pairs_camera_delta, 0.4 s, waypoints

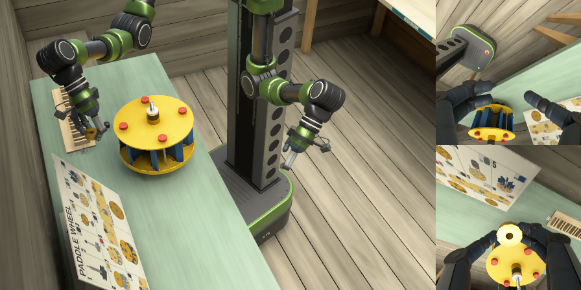R -351 -35 1331, -1 69 72, -78 -45 42, 31, tips 0 -24 144, 12 24 146, -12 25 146. L 196 44 1400, -32 58 75, -34 67 -66, 45, tips 0 32 129, 12 -30 130, -12 -31 131. Base. Camera 1230, -1 -70 -71

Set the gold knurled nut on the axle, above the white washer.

R: position x=+4 y=-7 z=+1 rotation rx=+0.1 ry=+0.0 rz=+0.0 grip=-14 thumb thumb_x=+0 thumb_y=+19 thumb_z=-7 index index_x=+0 index_y=-15 index_z=-5 middle middle_x=+0 middle_y=-18 middle_z=-6 | L: position x=+4 y=-4 z=+1 rotation rx=-0.3 ry=-0.2 rz=+0.1 grip=+1 thumb thumb_x=+0 thumb_y=+1 thumb_z=+0 index index_x=+0 index_y=+0 index_z=+0 middle middle_x=+0 middle_y=+0 middle_z=+0 | base forward=-89 left=-22 turn_left=+0.0
